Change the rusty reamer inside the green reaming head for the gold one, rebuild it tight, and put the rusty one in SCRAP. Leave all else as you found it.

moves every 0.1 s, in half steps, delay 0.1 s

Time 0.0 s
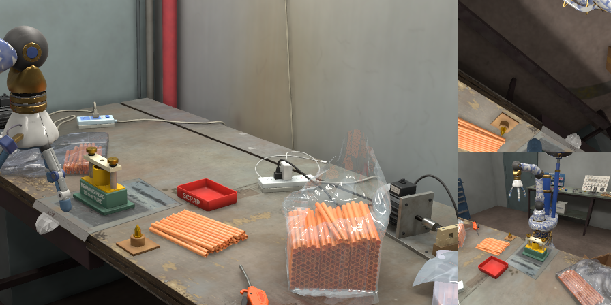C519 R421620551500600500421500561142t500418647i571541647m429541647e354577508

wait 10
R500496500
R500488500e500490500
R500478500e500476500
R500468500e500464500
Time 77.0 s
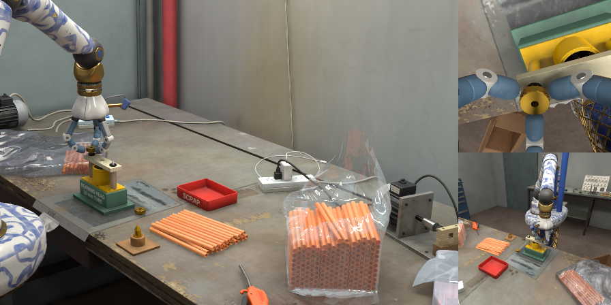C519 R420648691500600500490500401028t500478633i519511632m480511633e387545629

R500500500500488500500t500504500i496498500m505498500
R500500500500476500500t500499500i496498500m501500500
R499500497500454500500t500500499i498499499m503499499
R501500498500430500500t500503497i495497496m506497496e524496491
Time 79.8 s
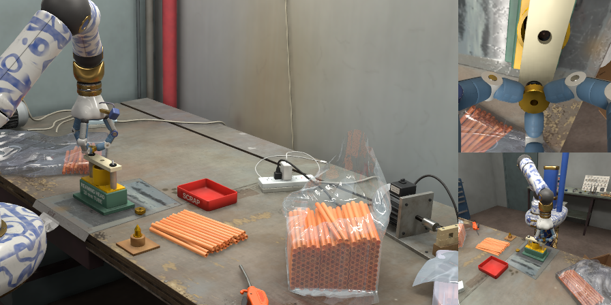C519 R420648691500600500411500454020t500481632i515509632m485508632e424552617

R500496500500404500500
R499498502500432500500
R499498502500464500500
hold
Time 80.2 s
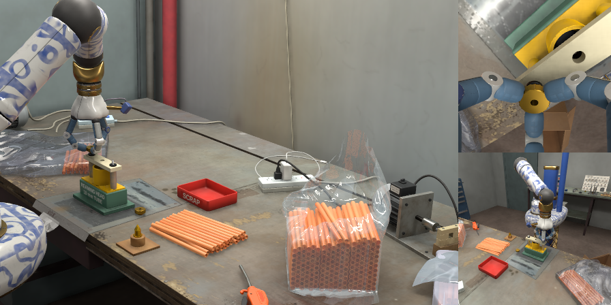C519 R420648691500600500454500411020t500482632i516508632m485508632e429555616

hold
R500500500500500500500
hold
hold
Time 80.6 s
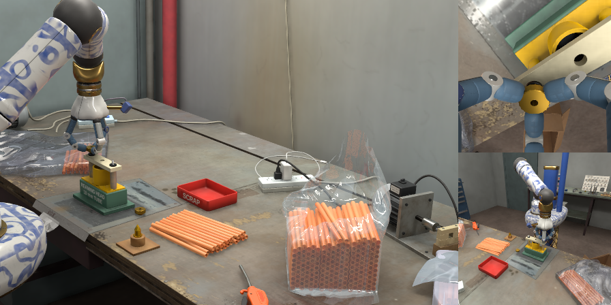C519 R420648691500600500457500410020t500482632i516508632m484508632e430556616

hold
R500500500500500500500
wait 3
Ri493494494m506495496
R499498502500502500500t500502499i496497498m503498498
R499496502500508500500t500499500i500500501m500501500
R499496502500524500500i501500500m499501500
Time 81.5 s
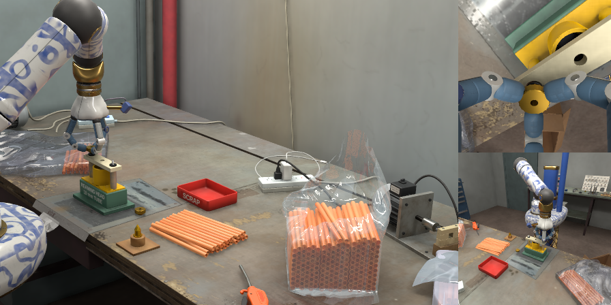C519 R420648691500600500456500410020t500481632i516508632m484508632e430556616

R499498502500544500500t500498500i501501500m499501500
R500500500500574500500t500498500i501501499m498501500
R501500498499600502500t500497500i502502499m497501500
R500500500500614500500
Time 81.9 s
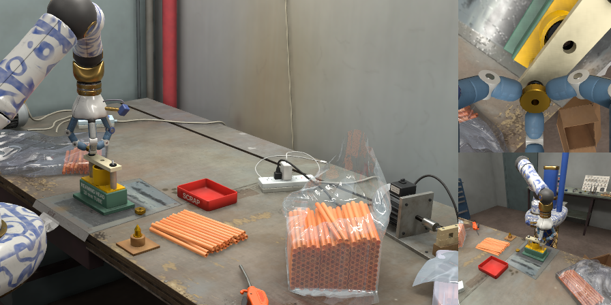C519 R420648691500600500424500436025t500479633i519509633m483510632e427554617

R500500500498618499500
R500498500498618499500i501501500m499501500
R500498500500616500500
R500500500500616500500
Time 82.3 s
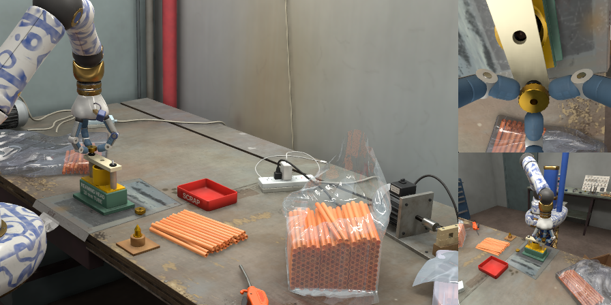C519 R420648691500600500401500515029t500477633i520511632m480511632e420549618

R501500498498618499500
R502500501498618499500
R500498500500618500500
R501500498500616500500
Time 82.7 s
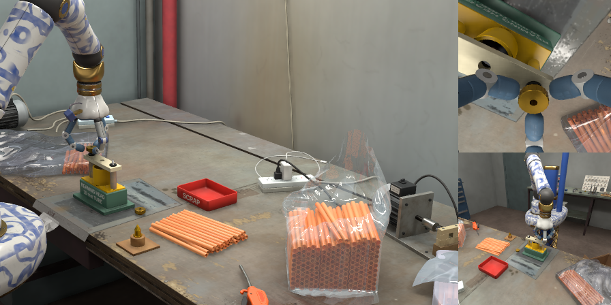C519 R420648691500600500446500584030t500477633i520511632m480511632e413547620

R501500498500616500500
R500500500498616499500
R500498500498616499500e479496508
R500498500500616500500
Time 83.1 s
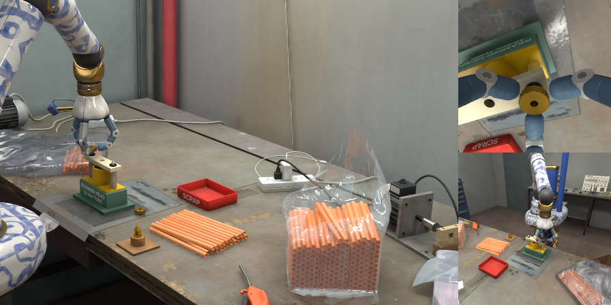C519 R420648691500600500528500596030t500477633i520511632m480511632e407545622

R501500498500616500500
R500500500498616499500
R500500500499618497500
R500500500501618498500
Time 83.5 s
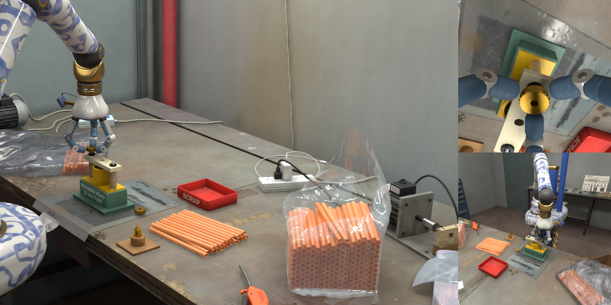C519 R420648691500600500590500543030t500477633i520511632m480511632e402544624

R500500500501618498500
R500500500500616500500
R500500500500616500500
R501498498500616500500
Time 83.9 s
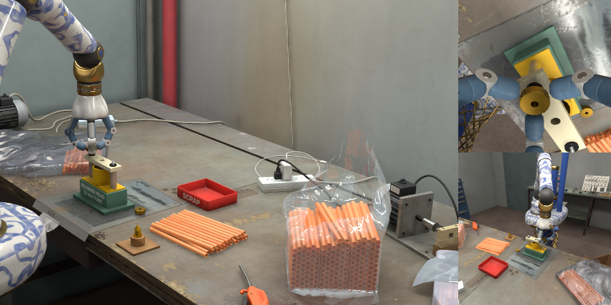C519 R420648691500600500592500460030t500477633i520511632m480511632e396544626

R501498498499618497500
R500500500499618497500
R500500500500612500500
R500500500500592500500
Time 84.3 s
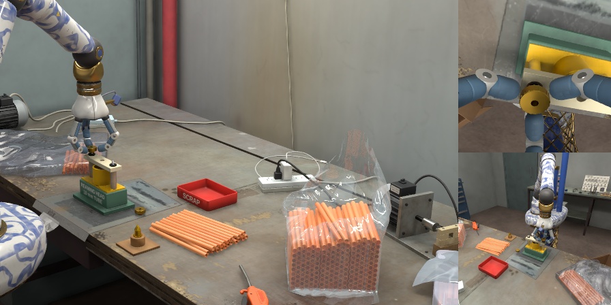C519 R420648691500600500530500405030t500477633i520511632m480511632e390544628

R500500500500568500500
R500500500500536500500
R500498500500512500500
hold
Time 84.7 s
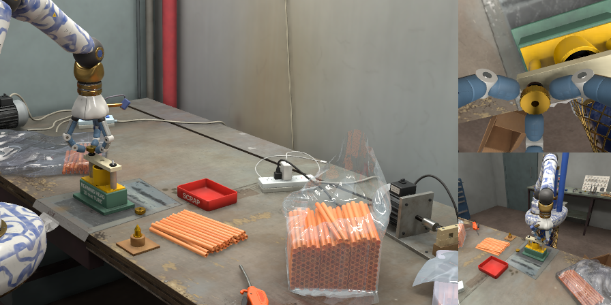C519 R420648691499600500489500401030t500477633i520511632m480511632e387545629

R500500500
Rt500503500i498499500m502499500
R501500498500498500500t500506500i496498500m504498500
R500498500500496500500
R500498500500488500500t500504500i496498500m504498500
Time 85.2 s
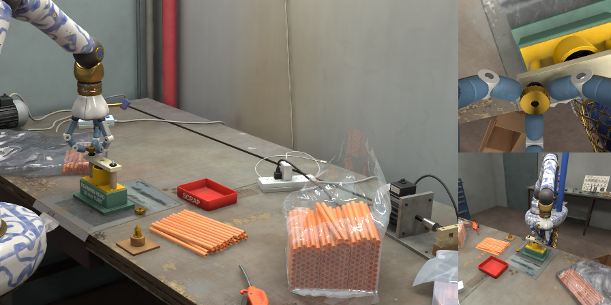C519 R420648691500600500490500401026t500480633i519510632m482510632e387545629

R500500500500476500500t500498500i498499500m500500501
R500500500500454500500t500501498i497498498m503498498
R500500500500430500500t500504497i494497496m507496495
R500500500500406500500t500507496i492495494m510495493
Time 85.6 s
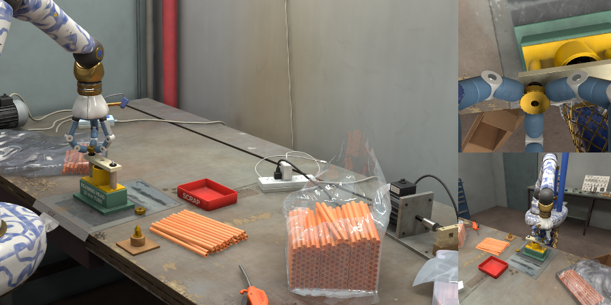C519 R420648691500600500508500400022t500481633i517509633m483509633e388545629

R501498498500388500500i493495495m509496494
R501498498500380500500
R500498500499380502500
R500498500501380503500
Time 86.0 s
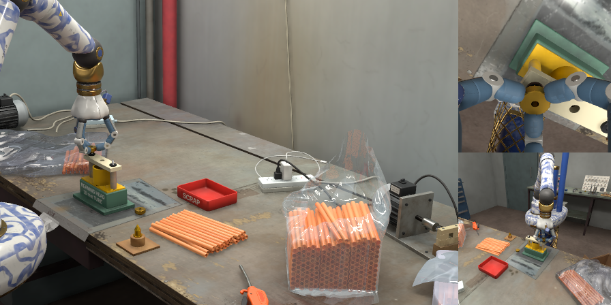C519 R420648691501600500575499434020t500482632i516509631m484508632e393544627

R500498500501380503500
R500498500502380501500
R500498500500380500500
R500498500500380500500e533504488
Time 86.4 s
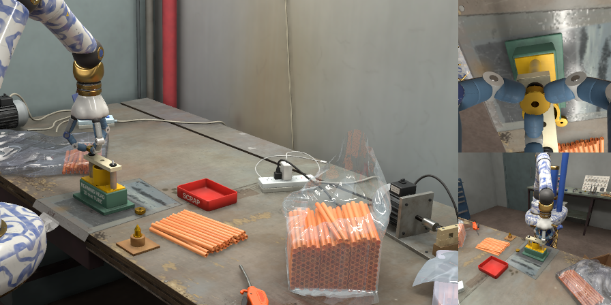C519 R420648691500600500599500514020t500482632i515509631m484508632e399544625

R502498501499380502500
R502498501501380503500
R500498500502380501500
R500498500500380500500
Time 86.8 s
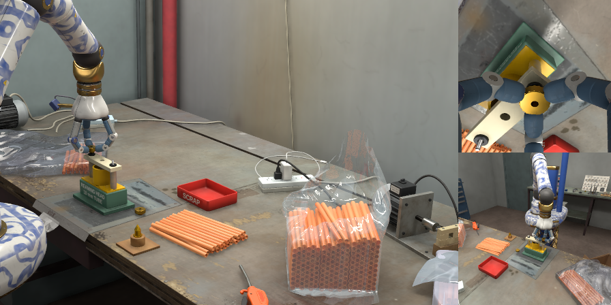C519 R420648691500600500553500585020t500482632i516508631m484508632e405545622

R499498502500378500500
R499500502499380502500
R500500500499380502500
R500498500500380500500
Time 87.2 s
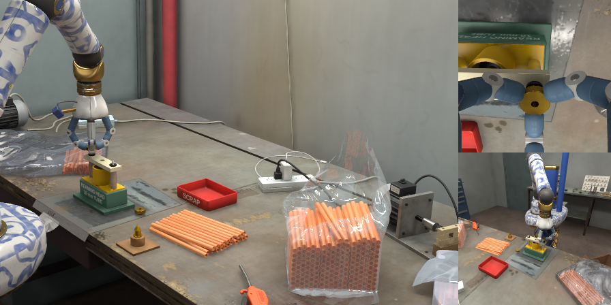C519 R420648691500600500468500595019t500482632i516508631m484509631e411546621

R498498499502380501500
R497498501502380501500
R499496502500384500500
R499496502500406500500
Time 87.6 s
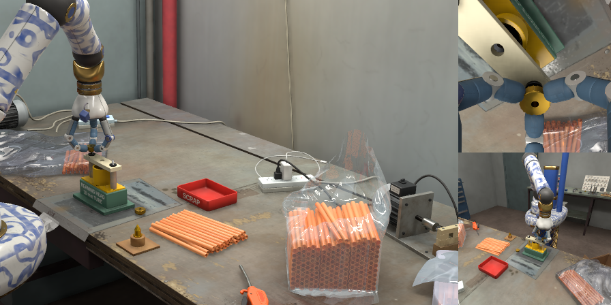C519 R420647691500600500407500537019t500482632i516508631m485509631e418548619

R498498499500432500500
R498498499500462500500
hold
hold
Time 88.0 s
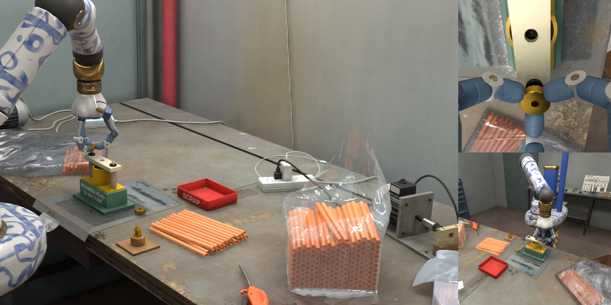C519 R420647691500600500401500485019t500482632i516508631m485509631e421550618

hold
R500488500
R500478500m507495496
R500482500
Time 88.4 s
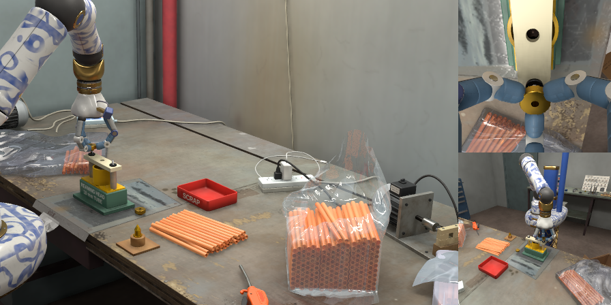C519 R420646691500600500401500484019t500482632i516508631m485509631e421550618

R500492500
hold
hold
hold
R505490502500520500500
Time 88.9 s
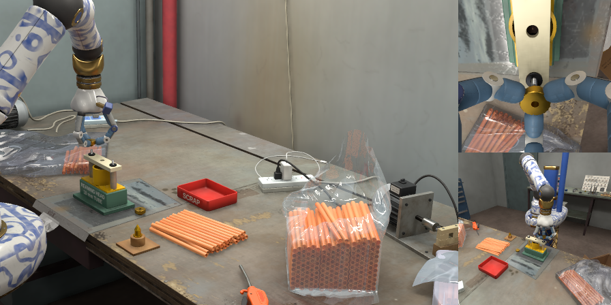C519 R420644691500600500401500484019t500482632i516508631m484508632e421549617

R511482505500544500500
R518484508500572500500
R524494510500594500500
R527502514500604500500
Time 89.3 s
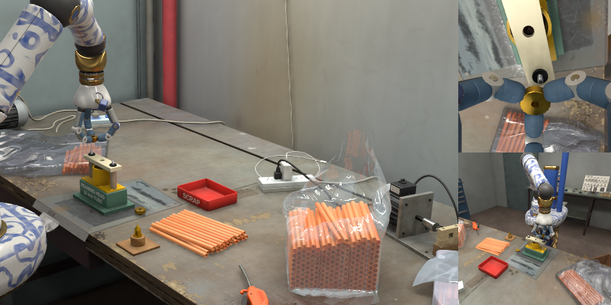C519 R422641692500600500401500514019t500482632i516508631m484508632e419548617

R527506514500608500500
R529510515498608499500
R527512512498608499500e496510520
R527512514501608498500
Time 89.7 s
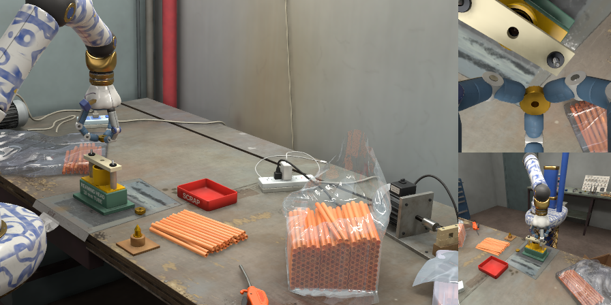C519 R427642695500600500439500579019t500482632i516508631m484508632e416549621

R527512512501606498500
R527514514500606500500
R527518514500608500500
R527520514501608498500
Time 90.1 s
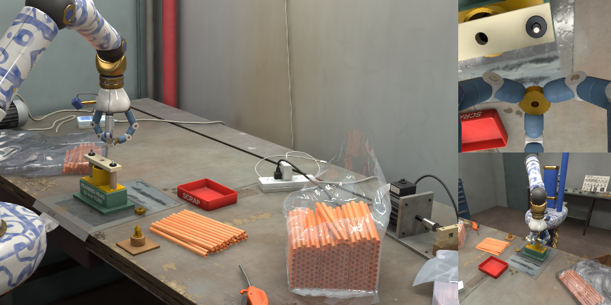C519 R433645698500600500512500599019t500482632i516508631m484508632e414551626

R527520512501608498500
R527524512500608500500
R527528512500608500500
R525540513501608498500
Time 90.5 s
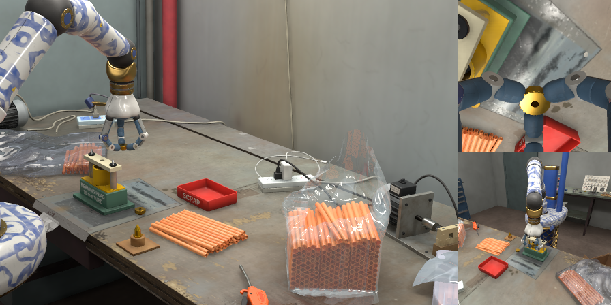C519 R439650701500600500579500561019t500482632i516508631m484508632e412556631

R525552513501602498500
R520574509501578498500
R514590504500548500500i493497496m507494494
R504588500500522500500
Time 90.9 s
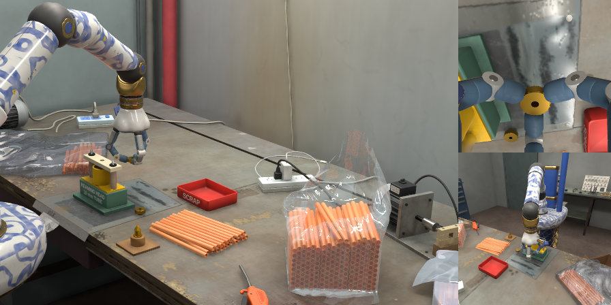C519 R444661703500600500600500496019t500482632i516508631m484508632e412563638

R500572500
R500548500
R500528500m508496496
R501512498
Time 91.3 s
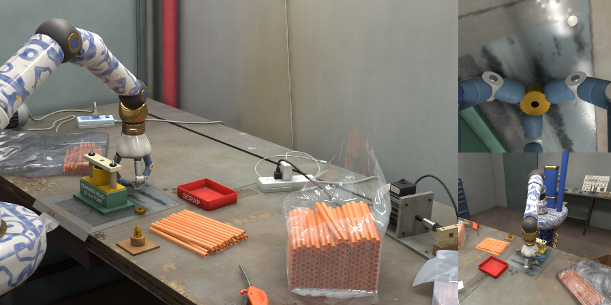C519 R445677704500600500599500486019t500482632i516509631m484507631e413571642

R500502500
R500500500
hold
Rt500504498i495497497m506496496
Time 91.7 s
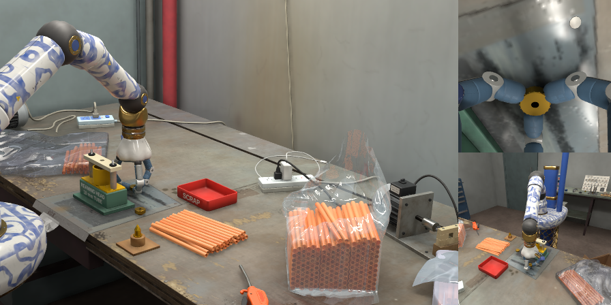C519 R445678704500600500599500486019t500482632i516509631m484508632e414572643

R500500500500502500500t500501499i498499499m502499499
Rt500499500i501500500m499500500
Rt500499500i501501500m499501500
Rt500498500i502501500m499501500
Rt500498500i502501500m498501500
Rt500494500i505503500m495503500
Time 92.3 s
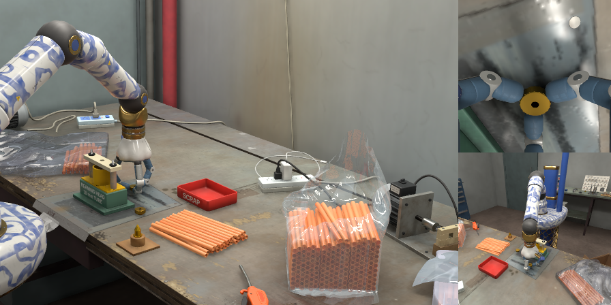C519 R445678704500600500599500485024t500480632i518510631m482509632e414572643

R500498500m495503500
Ri504503501
Rt500498501m498502501
R500496500
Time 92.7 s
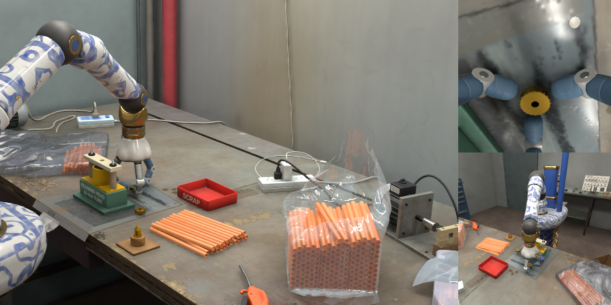C519 R445678704500600500599500485035t500475632i522513632m477512632e414572643

R500478500
R500456500
R498428499500498500500
R495408498
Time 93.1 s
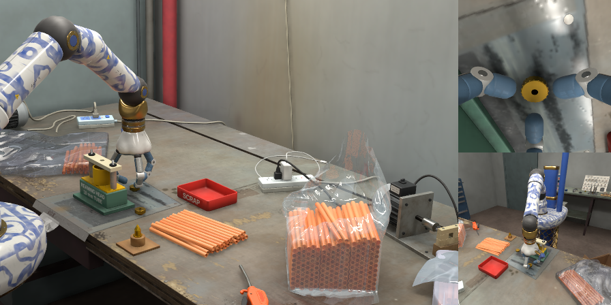C519 R445672704500600500599500485036t500473633i523513632m477513633e413570642

R484400491500494500500
R471402485500488500500
R453414477498482499500
R437428468497476501500
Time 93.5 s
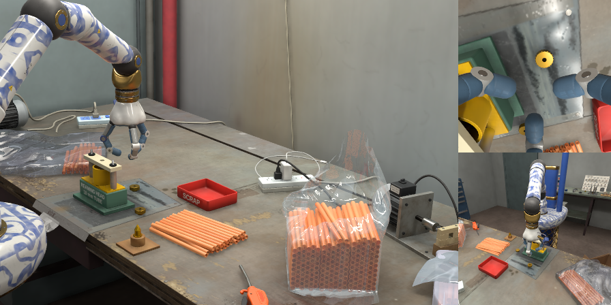C519 R440652702500600501600500492036t500473633i523513632m477513633e409558635

R423450462499470502500
R417468459499468502500e469448451
R430488465497474501500
R450500474497482501500
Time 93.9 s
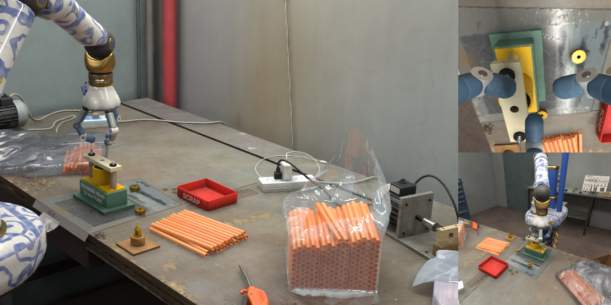C519 R424642694500600501599500513036t500473633i523513632m477513633e401545625

R475506487499490502500
R491502496
hold
hold
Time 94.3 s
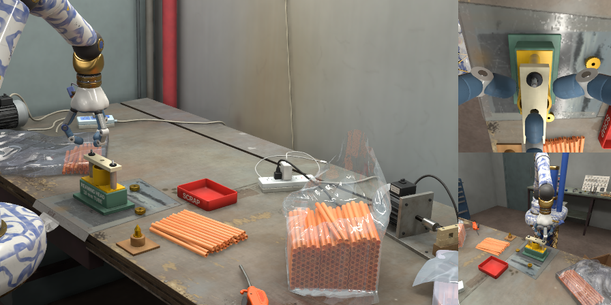C519 R420643691500600500598500519037t500473633i523513632m477513633e399542622

R500516500t500502500i499499500m502499500
R502530501t500504499i497498499m504498499
R502534501t500503500i498499500m502499500
R500528500t500501499m502499499
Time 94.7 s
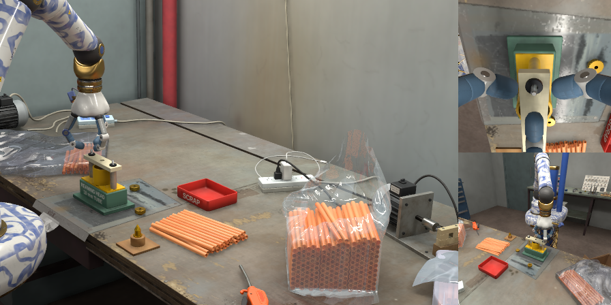C519 R420647691500600500598500519032t500476632i521512632m479512632e400544624

R498516499t500503498i496498498m504498497
R500506500t500499500i499500500m501500500
Rt500502500i496498499m504498499
Rt500500501i500500501m499500502
Rt500502500i498499500m502499500
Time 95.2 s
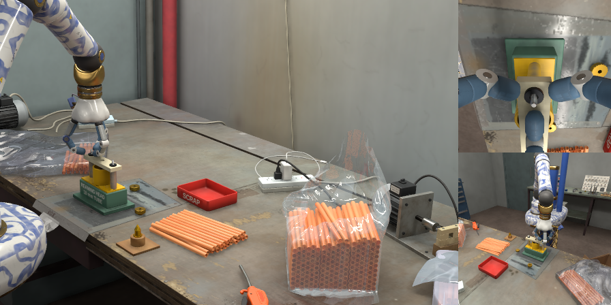C519 R420650691500600500598500519026t500478632i518511631m482510631e400545625

Rt500500501i501500501m499501501
Rm499501501
R500500500
R500502500
R500504500
hold
R500502500
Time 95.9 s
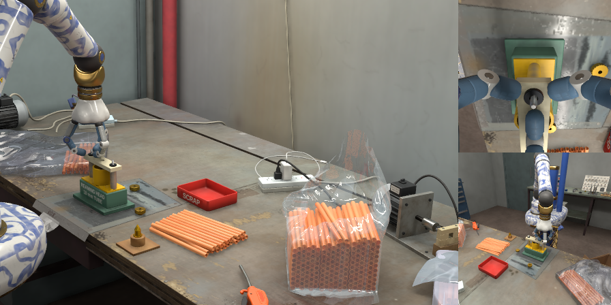C519 R420650691500600500598500519027t500478633i518511632m481511633e400545626

R500504500
R500500500
hold
Rm499500500
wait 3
R500502500t500501500i499500500m501500500
Rt500505500i496498500m504498500
R500504500
Rt500504500i496498500m504498500
Rt500503500i501500500m504498500
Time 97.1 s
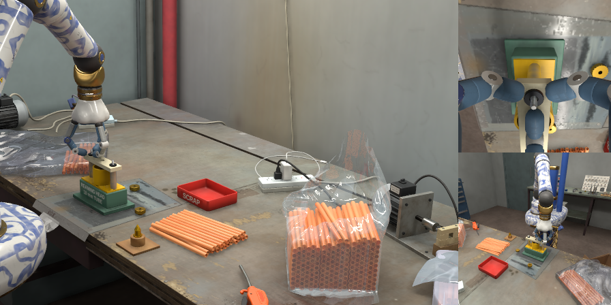C519 R420651691500600500598500519021t500482632i516509632m484510632e400545626

Rt500502498i495497497m505497497
Rt500511492i484490488m516491488
Rt500517488i477487480m521487480
Rt500515490i481489484m519489484
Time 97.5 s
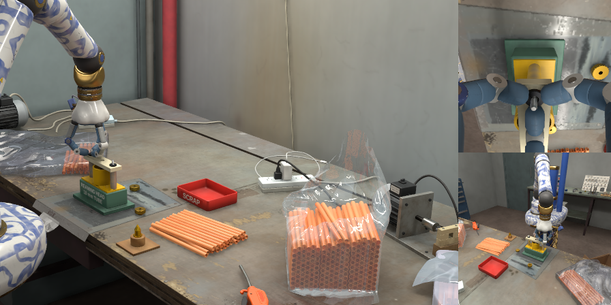C519 R420651691500600500598500519012t500485631i512507630m488507630e400545626

R500500500i480488484m520489483
R500496500i481488484
R500492500t500513491i482489485m518490485
R500488500t500511492i485491487m516491487
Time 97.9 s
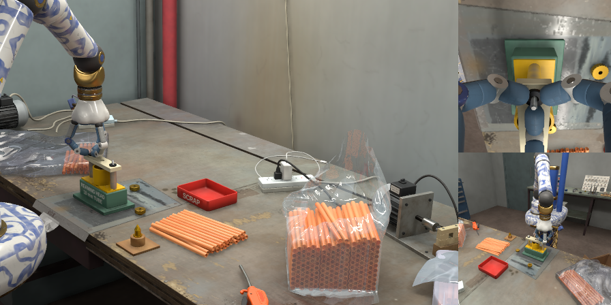C519 R420651691500600500598500519012t500486631i512507631m488507631e400545626

R501484498t500510493i487492489m514493489
R501478498t500508494i489493491m512494491
R500476500t500507495i490494492m511494492
R500482500i491494493m510495493
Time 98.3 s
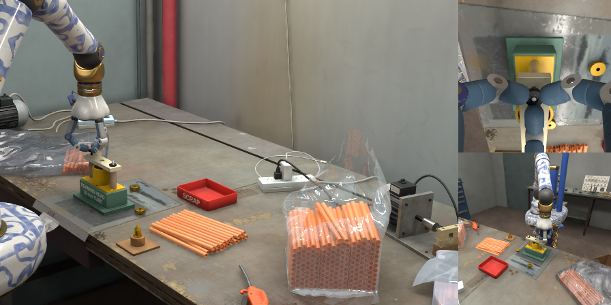C519 R420647691500600500598500519012t500486631i512507631m488507631e400544624

Rm509495493
Rt500506496i492495494
Rm508495494
hold
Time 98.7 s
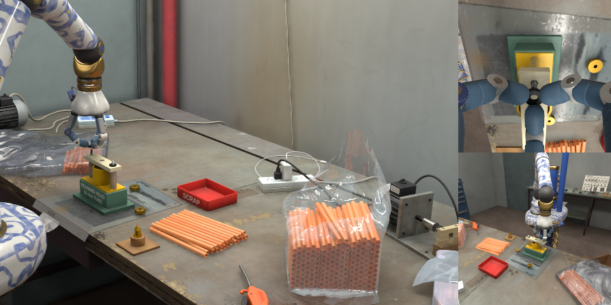C519 R420645691500600500598500519012t500486632i512507631m488507631e399543623

R500500500
R501500503
R507500518
R514502537
R526518560
R531538573501500498500
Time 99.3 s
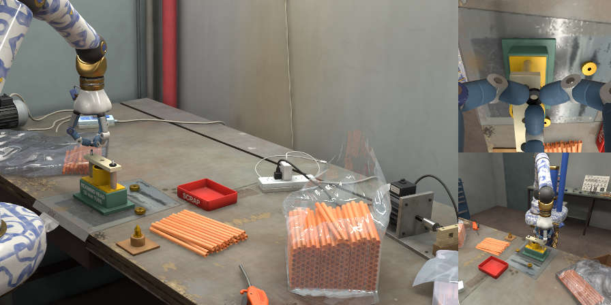C519 R421645695500600500598500519012t500486632i512507631m488507631e400546626

R529564567
R522580553
R514594532
R507600514
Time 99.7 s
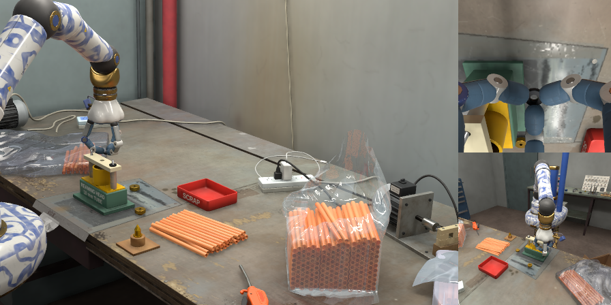C519 R427657708500600499598500519012t500486632i512507631m488507631e405560639

R501590503
R500570500
R500546500
R500528500
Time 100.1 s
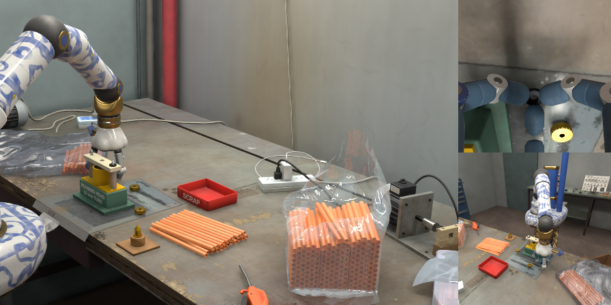C519 R428675710500600500598500519012t500486632i512507631m488507631e407570645

R498514499500500500500
hold
hold
R500500500
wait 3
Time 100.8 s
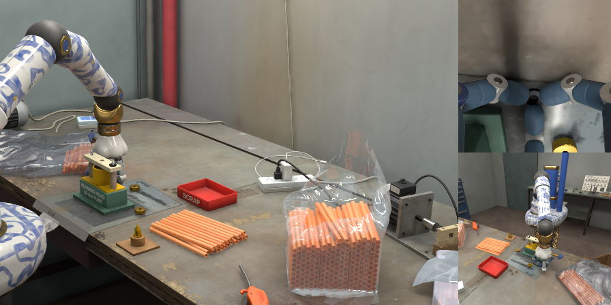C519 R428679711500600500598500519012t500486632i512507631m488507631e407572646

Rt500505497i493495495m507496495
Rt500502499i497498498m503498498
Rt500499500i501500500m499500500
Ri501501500m499501500
Rt500498500i502501500m498501500
R501500498t500497500i503502500m497502500
Rt500494501i505503501m495503501
Ri505503501m495503501
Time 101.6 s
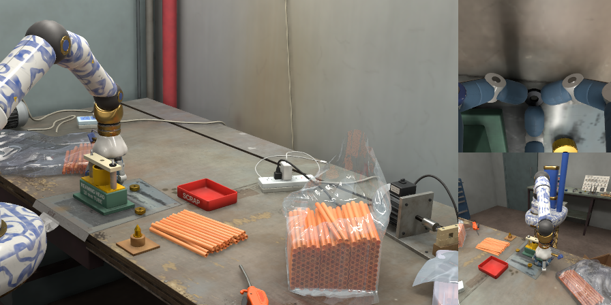C519 R428679711500600500598500519016t500484632i514508631m486508631e407572646

hold
Rt500498501
R500498500t500498501
R500482500
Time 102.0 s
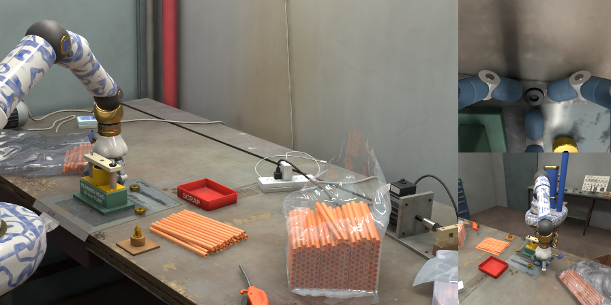C519 R428679710500600500598500519026t500479632i518510632m481511632e407572646

R500458500
R500430500
R501408498
R501396492500492500500t500501499
